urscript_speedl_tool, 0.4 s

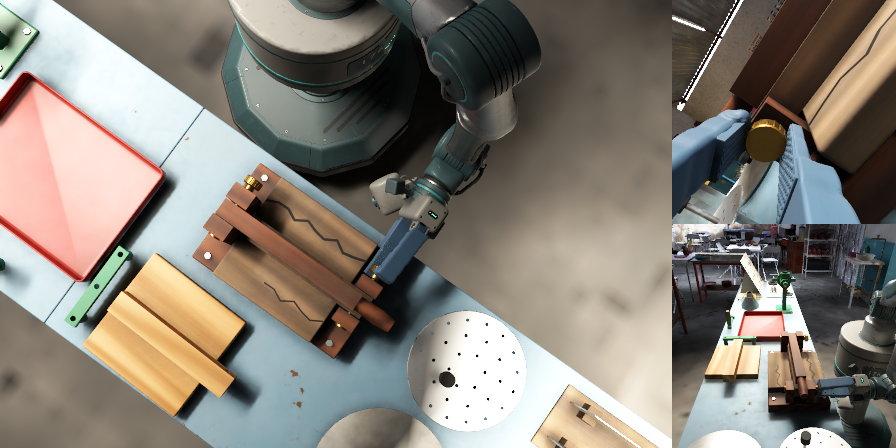R 70 1250 30, -58 0 -82, -26 95 18, 28. Base. Camera 1314, 0 100 9, 100 0 0

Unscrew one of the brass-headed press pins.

speedl(in_tool([-0.019, 0.003, -0.001, -0.01, 0.00, 1.06]), a=5)
rq_move(129)
set_base([0.000, 0.000, 0.000])
